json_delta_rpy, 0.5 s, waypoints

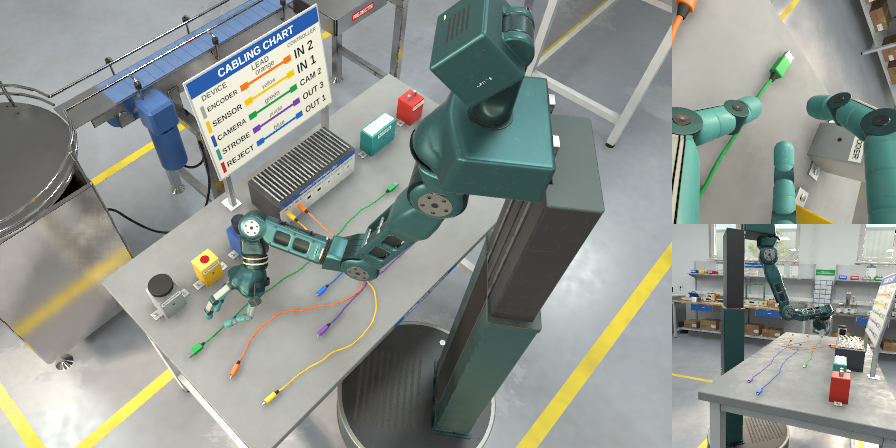R 543 102 63, 56 57 -60, 83 -39 40, 42, tips 0 -29 152, 26 15 153, -25 15 152. Base. Camera 168 665 1311, 9 -57 -82, -99 -15 0

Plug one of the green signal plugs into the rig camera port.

{"arm": {"position": {"x": 20.7, "y": 33.9, "z": -16.8}, "rotation": {"roll": 1.0, "pitch": -0.8, "yaw": 7.0}, "thumb": {"thumb_x": 0.0, "thumb_y": -0.8, "thumb_z": 0.1}, "index": {"index_x": 0.1, "index_y": 0.0, "index_z": -0.1}, "middle": {"middle_x": 0.2, "middle_y": 0.4, "middle_z": -0.1}}, "base": {"forward": 0.2, "left": 0.0, "turn_left": 0.0}}
